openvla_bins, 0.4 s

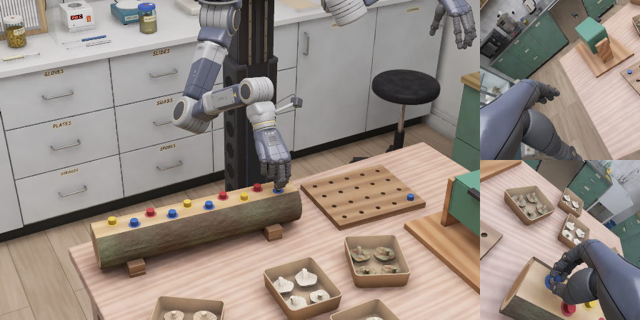R 97 54 1720, 1 86 51, 36 47 -81, 3, tips 15 37 124, 24 55 126, 6 56 125, -10 42 57, -22 41 52. L 585 -345 1920, 1 86 51, -47 -45 76, 96, tips 15 12 123, 21 -106 124, 4 -106 125, -13 -107 122, -28 -104 102. Base. Camera 1915, -1 -86 -51

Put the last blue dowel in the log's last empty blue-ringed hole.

128 130 129 128 128 128 0 128 128 128 128 128 128 128 128 128 128 128 128 128 128 128 128 128 128 128 128 128 255 128 128 128 128 128 128 128 128 128 128 128 128 128 128 128 128 128 128
